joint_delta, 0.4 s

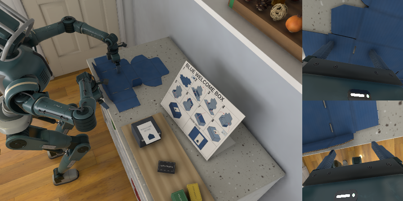R joints 101 52 -108 135 68 -76 87, 379 -169 43, 34 1 -94, 2 -100 0, 110. L joints 86 23 -92 75 -93 85 -127, 541 105 15, 1 0 -100, 1 -100 0, 110. Torso joints 251. Base. Camera 267 -1087 1093, 26 59 -77, 91 -41 0

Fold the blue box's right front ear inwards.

R512583474439508548362500 L489498493494496493495501 B500500500
